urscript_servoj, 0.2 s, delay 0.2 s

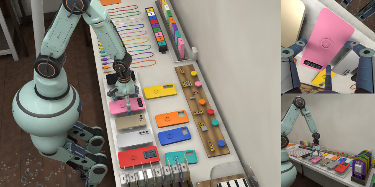R joints 18 14 137 8 20 -117, 283 -100 51, -1 0 -100, -2 100 0, 106, tips 0 -69 146, 49 29 147, -49 29 147. Torso joints 243. Base. Camera 210 -1424 1458, 8 69 -72, 98 -17 -6
servoj([0.3124, 0.2503, 2.3973, 0.1414, 0.3507, -2.0351])
rq_move(65)
set_thumb([0.000, -0.069, 0.146])
set_index([0.049, 0.029, 0.147])
set_middle([-0.049, 0.029, 0.147])
set_torso([0.243])
set_base([0.000, 0.000, 0.0000])

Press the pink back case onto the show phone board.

servoj([0.3353, 0.2081, 2.3944, 0.1342, 0.3970, -2.0494])
rq_move(56)
set_thumb([0.000, -0.064, 0.146])
set_index([0.055, 0.032, 0.147])
set_middle([-0.055, 0.032, 0.147])
